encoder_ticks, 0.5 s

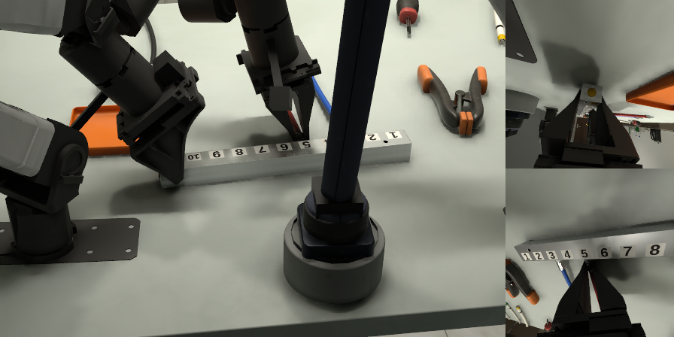R joints 61 37 79 75 98 53, 219 14 21, 3 -24 -97, -15 96 -24, 11. L joints 33 -46 160 38 63 -42, 166 168 18, 9 -61 -79, 99 13 1, 30. Camera -638 103 578, 82 -3 -58, -4 -100 -1
2747,2472,2950,2897,3167,2655,11,2428,1527,3866,2484,2760,1567,30

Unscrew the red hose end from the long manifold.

2590,2183,3426,2365,2826,2534,0,2428,1527,3866,2484,2760,1567,20
